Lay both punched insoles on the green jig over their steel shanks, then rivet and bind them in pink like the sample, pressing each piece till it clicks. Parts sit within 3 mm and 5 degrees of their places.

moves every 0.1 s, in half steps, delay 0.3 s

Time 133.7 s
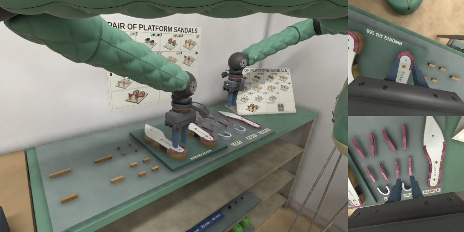C522 R569576494500600500578500563023e680472529 L506583408500600500432500427034e444477310

R385504496499490502500e373504499 L441492475500426500500e502502453
R389512495499490502500 L436496476500420500500
R406530496501490503500 L436496478500418500500
R426558495502492501500 L435502473500416500500
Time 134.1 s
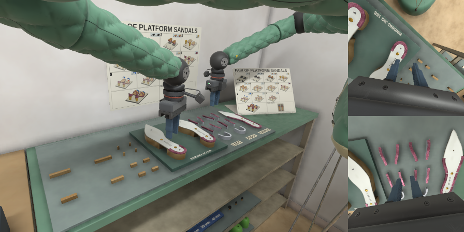C522 R545577493501600500572500569023e655471530 L496576404500600500468500405034e444474299

R451566499 L435498475500416500500e503506456
R474564500499498502500 L436498476499418502500
R493548501499498502500 L438496477499418502500
R500532500 L436496476500416500500
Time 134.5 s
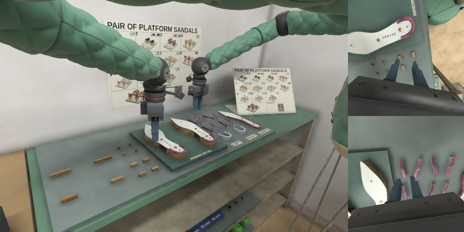C522 R528587492501600500569499573023e636477528 L481576399501600500530500405034e445476286

R503514499 L438498477500418500500e504506474
L436498478499416502500e504504480
L434496477499416502500e504504480
L438498477500418500500e504508484
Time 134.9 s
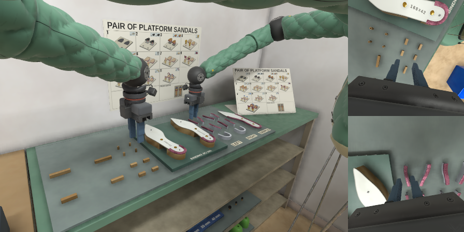C522 R526595492500600500568500573023e634481528 L467576394501600500580500440034e447477277

L436498478500418500500e504508486
L436498478500416500500e504510486
L440496477499420502500e502510494
L444496479499426502500e501506498
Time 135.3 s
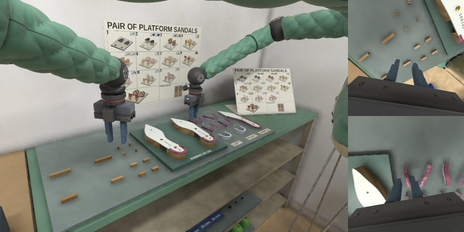C522 R526595492500600500568500573023e634481528 L452576389501600500600499499034e448477270

L457496484500442500500e499502502
L470498488500458500500
L483496493499476502500
L493496497499488502500
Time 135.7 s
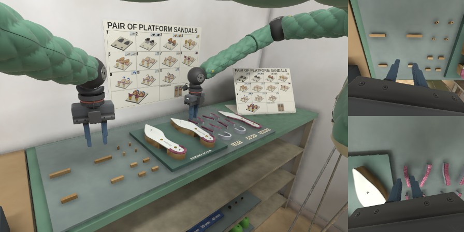C522 R526595492500600500568500573023e634482528 L439576385501600500587499550034e450478266

hold
hold
L503498499
hold
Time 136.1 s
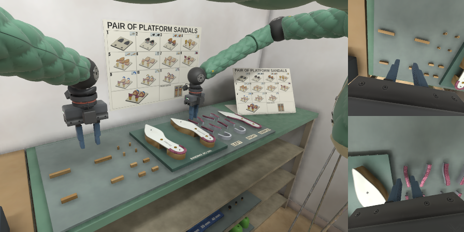C522 R526595492500600500568500573023e634481528 L437576384500600500580500560034e450478265

hold
hold
R504498502 L506496502
R506498502 L507496503
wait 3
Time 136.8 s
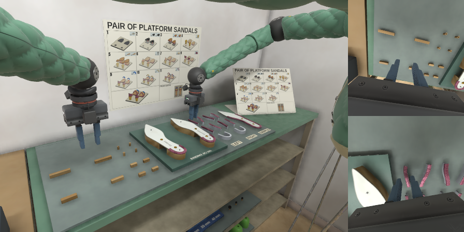C522 R526595493500600500568500573023e634481528 L437576384500600500580500560034e450478265

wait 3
R504498500
R505500498500502500500
R505508498
R503514499
R502518501e478510495
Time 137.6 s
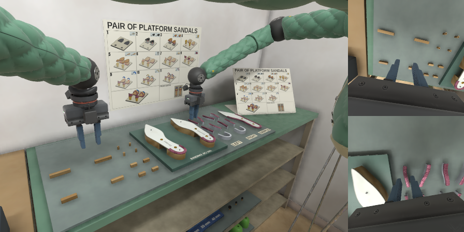C522 R527595493500600500568500573023e634482528 L437576385500600500580500560034e450478265

R502518501e478510495
R503510499e484512496
R503500499e493514497
Re488506497
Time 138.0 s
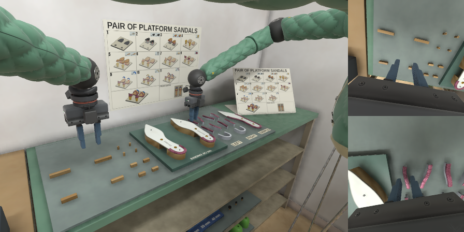C522 R527599492500600500569500573023e633483527 L437576385500600500580500560034e450479265

L504498500
hold
hold
R504498502500500500484
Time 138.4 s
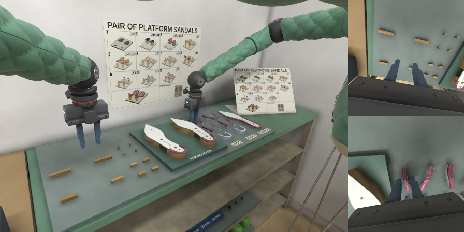C522 R527600492500600500569500573023e632483527 L437576384500600500580500560034e450479265

hold
hold
hold
hold
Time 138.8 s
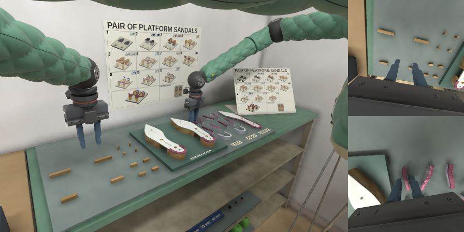C522 R527600492500600500569500573013e633483527 L437576385500600500580500560034e450479265

R503498499502500501497
R503498499502500501497
R503498499500500500497
R502498501500500500497
R502498501500500500497
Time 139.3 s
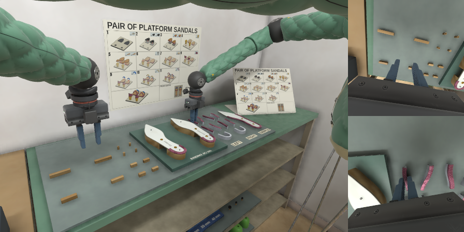C522 R527600492500600500569500573009e632483527 L437576385500600500580500560034e450479265

R502498501500500500497
R503494499499500502497
R503486499499500502497
R499466493
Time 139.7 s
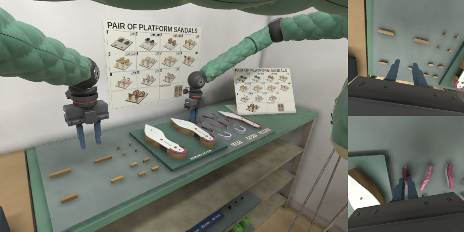C522 R527600492500600500569500573009e632483527 L437576385500600500580500560034e450479265

R490438483500500500497
R477424467500500500497
R463426448500500500497
R449444431500500500497e425482482
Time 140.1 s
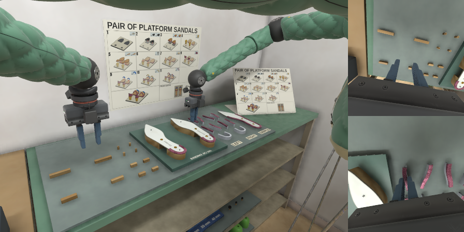C522 R526595491500600500569500573009e633480527 L437576385500600500580500560034e450479265

R438468416500500500497e406492472
R434488410500500500497e397506466 Le496512514
R434498408500500500497e396520463
R432494409500500500497e396516459
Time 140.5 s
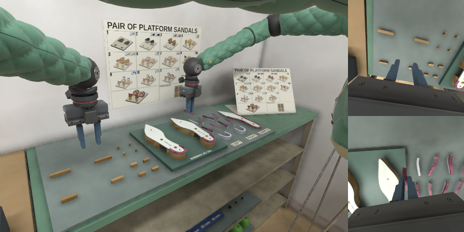C522 R516581479500600500569500573009e620474524 L437576384500600500580500560034e450479265

R435498410500500500497e398518453
R434498408499498502497e400520448
R433496407499498502497e402518444
R435498410500500500497
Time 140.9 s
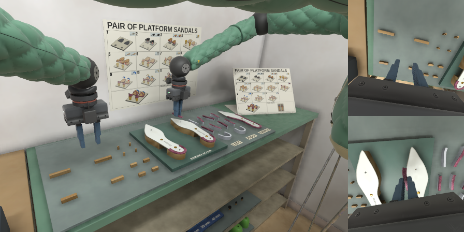C522 R501581459500600500569499573009e600476516 L437576385500600500580500560034e450479265

R438500416500500500497
R447506430499500502497
R462518450499500502497
R477526467
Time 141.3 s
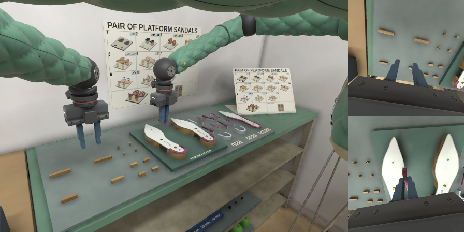C522 R486581440501600500568499573009e581478505 L437576384500600500580500560034e450479265

R492530484499500502497
R500524496500500500497
R503516499500500500497
R503504499500500500497
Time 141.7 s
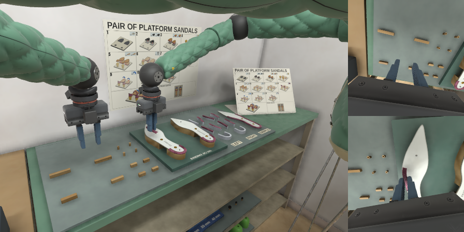C522 R478585430500600500568500573009e574482499 L437576385500600500580500560034e450479265

R504500500500500500497
R502498501499500502497
R504498502499500502497
R504496502500500500497
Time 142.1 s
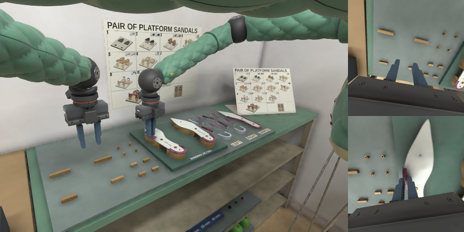C522 R478589429501600500568500573009e573485498 L437576385500600500580500560034e450479265

R503496499502500501497
R503496499502500501497
R503496499500500500497
R502498501500500500497
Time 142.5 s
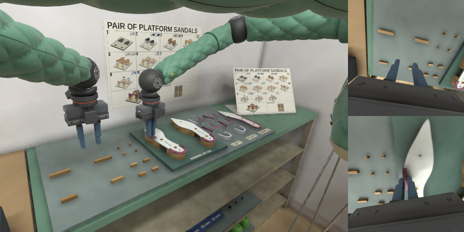C522 R478589430500600500568500573009e573485498 L437576385500600500580500560034e450479265

R504498502500500500497
R504496500500500500497
R503496499500500500497
R503498499500500500497
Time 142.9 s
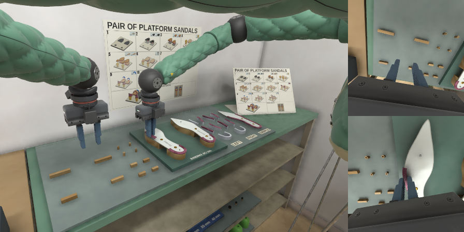C522 R478589430500600500568500573009e573485498 L437576385500600500580500560034e450479265

R502498501500500500497
R504496502500500500497
R504496500499500502497
R503496499499500502497
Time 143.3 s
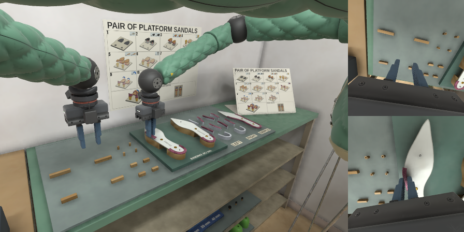C522 R478589430500600500568500573009e573485498 L437576385500600500580500560034e450479265

R502498501500500500497
R502498501500500500497
R503498499500500500497
R503496499500500500497
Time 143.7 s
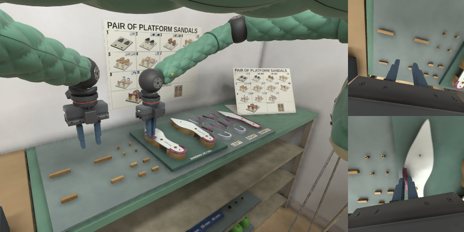C522 R478589430500600500568500573009e573485498 L437576385500600500580500560034e450479265

R504496500500500500497
R504496502500500500497
R502496501500500500497
R503496499500500500497
R503498499500500500497
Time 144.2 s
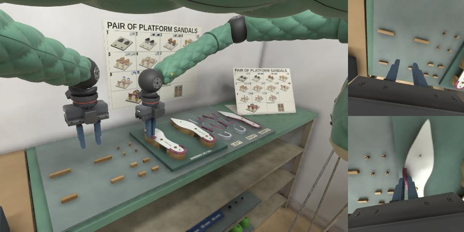C522 R478589430500600500568500573009e573485498 L437576385500600500580500560034e450479265

R504498500500500500497
R504498502500500500497
R502496501500500500497
R503498499500500500497
R504500495499498502497
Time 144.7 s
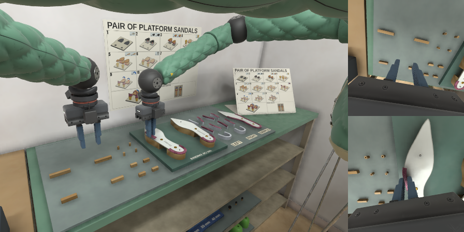C522 R478589430500600500568500573009e573485498 L437576385500600500580500560034e450479265

R504504495499498502497
R503508499502500501497
R502510501502500501497
R502506501500500500497
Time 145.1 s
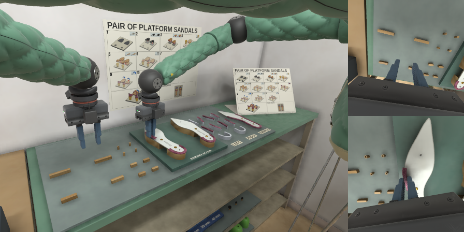C522 R478590429500600499567500574009e573486498 L437576385500600500580500560034e450479265

R504500502500500500497
hold
R504496500500500500497
R504496500500500500497
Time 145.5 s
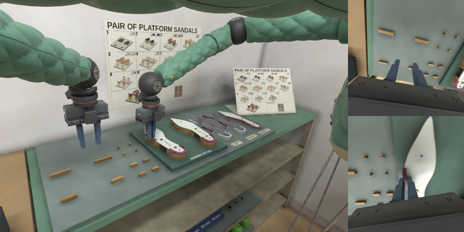C522 R478592429500600500568500574009e573486498 L437576385500600500580500560034e450479265

R502498501500500500497
R502498501500500500497
R503496499500500500497
R503496499499500502497
R504496502499500502497
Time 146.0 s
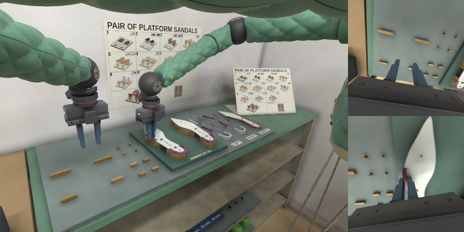C522 R478592429500600500568500574009e573487498 L437576385500600500580500560034e450479265

R504498502
R503498499500500500507
hold
hold
hold
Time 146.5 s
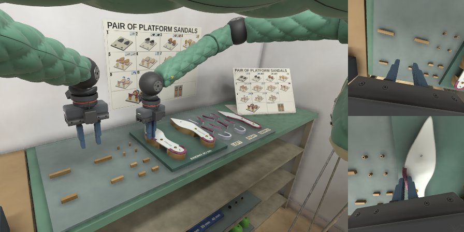C522 R478592429500600500568500574009e573487498 L437576385500600500580500560034e450479265

R504492502
R504486502
R502486501e490498492
R503492499
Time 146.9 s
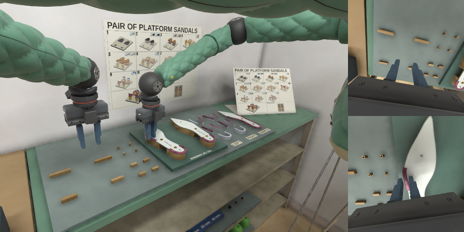C522 R478592429500600500568500574016e573486498 L437576385500600500580500560034e450479265

hold
hold
R502496501500500500484
hold
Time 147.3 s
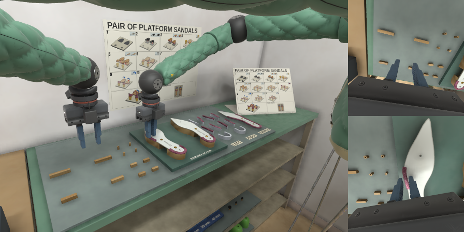C522 R478590429500600500568500574016e573485498 L437576385500600500580500560034e450479265

hold
hold
R504498500
R504502500
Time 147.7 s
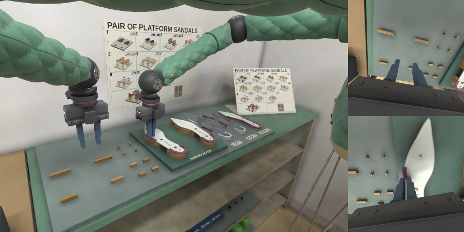C522 R478590429500600500568500574000e573485498 L437576385500600500580500560034e450479265

R503510499
R502516501
R502520501
R503524499
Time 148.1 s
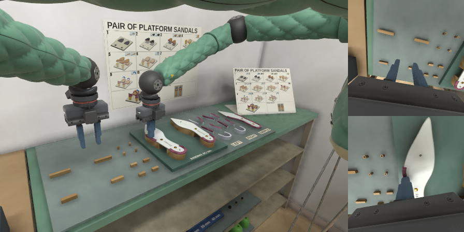C522 R478592429500600500568500574000e573485498 L437576385500600500580500560034e450479265

R503528499
hold
hold
hold
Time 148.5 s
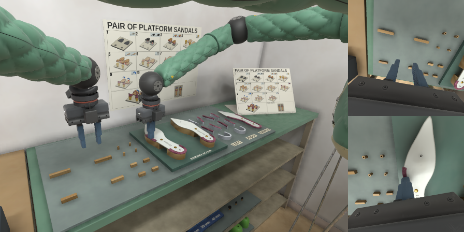C522 R478592429500600500568500574000e572486497 L438576384500600500580500560034e450479266

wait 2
R503518499
R504506500
R504484502
R508462506
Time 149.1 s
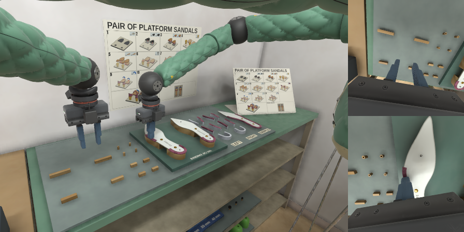C522 R478592429500600500568500574000e572486497 L437576385500600500580500560034e450479266

R519458517499504502500
R534474532500508500523
R549488553500512500500
R559496572500516500500e553498539
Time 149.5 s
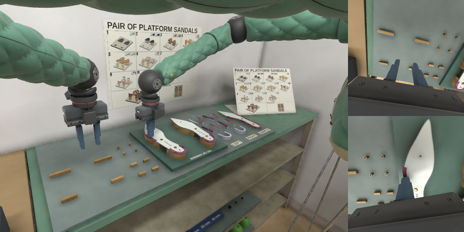C522 R478588430500600500568500573000e575483500 L437576385500600500580500560034e450479265

R569500583500518500500e566498545
R571498586500520500500e572500545
R575498590500522500500e580498546
R577500586500520500500e580500542
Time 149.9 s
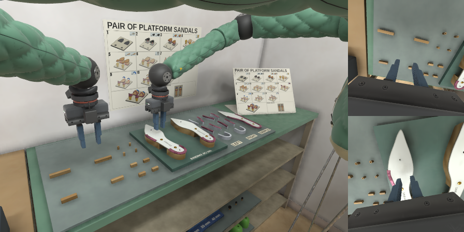C522 R489586443500600500575500566023e588480510 L437576385500600500580500560034e450478265

R577496591500520500500
R573496589500520500500
R575496592500520500500
R577500591501520498500e582498527
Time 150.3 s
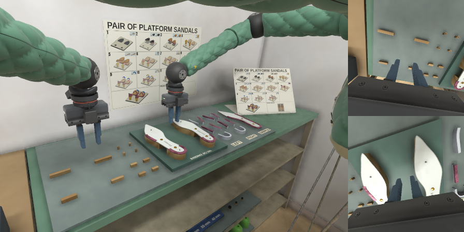C522 R505586462500600500584500554023e609478520 L437576385500600500580500560034e450479265

R577500591501520498500e582496521
R572498586500520500500e580500520
R568500580500518500500e574504515
R561506571500516500500e561508510
